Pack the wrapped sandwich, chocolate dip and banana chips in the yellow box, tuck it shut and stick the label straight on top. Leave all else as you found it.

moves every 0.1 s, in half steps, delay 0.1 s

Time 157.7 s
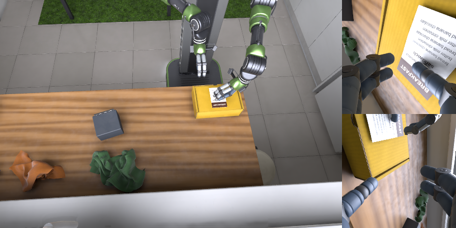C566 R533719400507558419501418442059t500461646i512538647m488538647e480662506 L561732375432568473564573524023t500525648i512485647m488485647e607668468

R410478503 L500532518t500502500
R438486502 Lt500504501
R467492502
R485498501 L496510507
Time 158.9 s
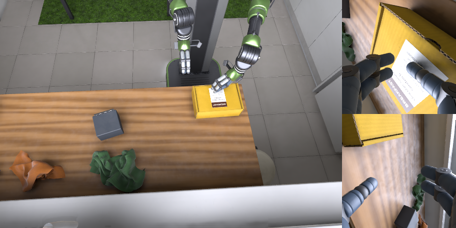C566 R519715401507557418501418443060t500461646i512538647m488538647e486659517 L560735387435569466561573531014t500516646i512485647m488485647e610669481

hold
L499508504t500508502
L498496500
L498484491502502500500t500510503
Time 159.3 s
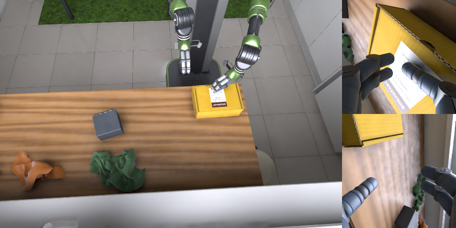C566 R519715401507557418501418443060t500461646i512538647m488538647e486659517 L560736387435569467561573531012t500514645i512485647m488485647e610669481

L501478464500510500500t500510503
L507480432500518500500
L509488412500524502500t500501500
L509498412500524500500t500495499
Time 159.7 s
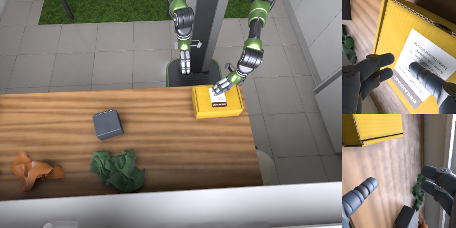C566 R519715401507557418501418443060t500461646i512538647m488538647e486659517 L560733377432569473564573525021t500523647i512485647m488485647e608668470

L507512436500518500500t500494498
L503524464
L502522488
hold
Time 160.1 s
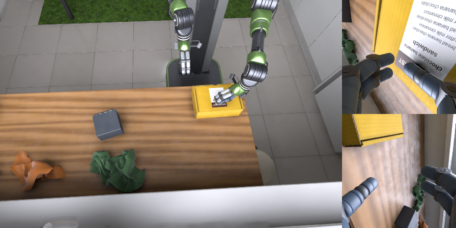C566 R519715401507557418501418443060t500461646i512538647m488538647e486659517 L561735368430568479565573520011t500513644i512485647m488485647e606666459

Lt500504502
L500504502500500500500t500506503
L500490502t500507503
L498476502t500508503
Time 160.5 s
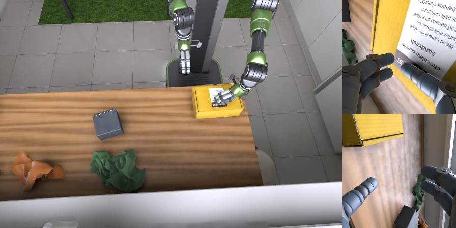C566 R519715401507557418501418443060t500461646i512538647m488538647e486659517 L561735368430569479566573520011t500513645i512485647m488485647e606666459

L500460502t500508503
L499452504t500502501
L501462504t500498499
L499480504
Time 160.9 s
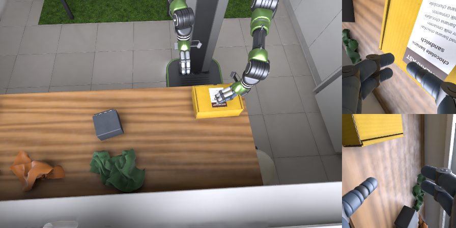C566 R519715401507557418501418443060t500461646i512538647m488538647e486659517 L561728368430569479566573520016t500518647i512485647m488485647e606666460

hold
hold
hold
hold
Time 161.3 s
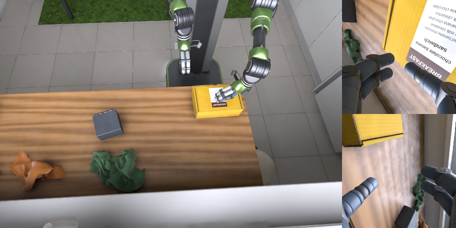C566 R519716401507557418501418443060t500461646i512538647m488538647e486659517 L561728368430569479566573520015t500517646i512485647m488485647e606666460

hold
R499498504
R499498506
hold
hold
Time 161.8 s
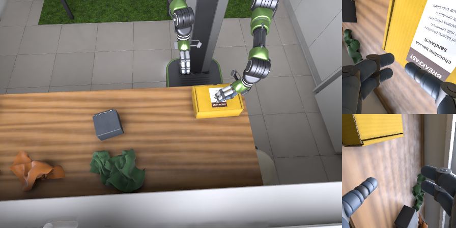C566 R519715401507557418501418443060t500461646i512538647m488538647e486658517 L561728368430569479565573520015t500517646i512485647m488485647e606666461

hold
L529482508500494500500t500503500i500496500m500496500
R502498502 L558468516500486500500t500512500i500487500m500488500
R502498502 L591460526500476500500t500520500i500480500m500480500
L608464533500470500500t500518500i500481500m500481500
